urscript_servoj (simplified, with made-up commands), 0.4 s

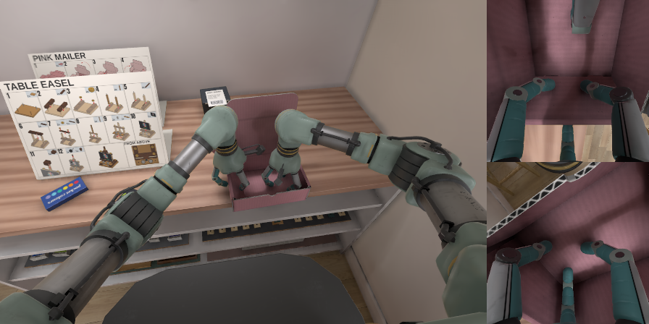R joints 64 34 -77 87 101 -105 52, 526 -196 796, 0 0 -100, 84 54 0, 51, tips 0 -36 146, 27 15 145, -28 16 145. L joints 52 -3 -47 72 88 -131 131, 532 -45 823, 0 -12 -99, -84 -54 6, 47, tips 0 31 147, 28 -15 147, -27 -16 147. Torso joints 373. Base. Head -8 49. Camera 100 -12 1405, 65 -9 -75, -14 -99 0
right: servoj([1.1154, 0.5865, -1.3522, 1.5221, 1.7688, -1.8292, 0.9146])
right: rq_move(164)
right: set_thumb([0.000, -0.036, 0.146])
right: set_index([0.027, 0.015, 0.145])
right: set_middle([-0.028, 0.016, 0.145])
left: servoj([0.9047, -0.0519, -0.8229, 1.2509, 1.5432, -2.2937, 2.2859])
left: rq_move(171)
left: set_thumb([0.000, 0.031, 0.147])
left: set_index([0.028, -0.015, 0.147])
left: set_middle([-0.027, -0.016, 0.147])
set_torso([0.373])
set_base([0.000, 0.000, 0.0000])
set_head([-0.1389, 0.8485])

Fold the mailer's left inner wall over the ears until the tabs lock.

right: servoj([1.0951, 0.5862, -1.3489, 1.5161, 1.7419, -1.8067, 0.8994])
right: rq_move(155)
right: set_index([0.031, 0.018, 0.147])
right: set_middle([-0.030, 0.018, 0.147])
left: servoj([0.9182, -0.0898, -0.8736, 1.1523, 1.4925, -2.3071, 2.2876])
left: rq_move(215)
left: set_thumb([0.000, 0.023, 0.147])
left: set_index([0.021, -0.012, 0.147])
left: set_middle([-0.020, -0.011, 0.147])
set_base([0.000, 0.000, 0.0005])
